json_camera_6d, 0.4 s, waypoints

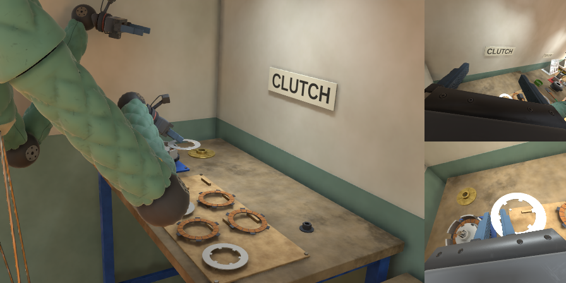R -119 -12 1494, 63 47 62, 56 28 -78, 22. L -238 -381 1517, 97 22 1, -6 29 -96, 110. Camera 1416, 4 -95 -31
{"right": {"position": [-0.119, -0.012, 1.494], "rotation": [0.539, -0.838, 0.089, 0.559, 0.276, -0.782], "gripper": 0.022}, "left": {"position": [-0.238, -0.381, 1.517], "rotation": [0.218, -0.931, -0.294, -0.056, 0.289, -0.956], "gripper": 0.110}}

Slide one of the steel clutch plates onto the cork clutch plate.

{"right": {"position": [-0.186, -0.034, 1.579], "rotation": [0.564, -0.824, 0.055, 0.497, 0.286, -0.819], "gripper": 0.000}, "left": {"position": [-0.238, -0.381, 1.517], "rotation": [0.217, -0.931, -0.294, -0.056, 0.289, -0.956], "gripper": 0.110}}
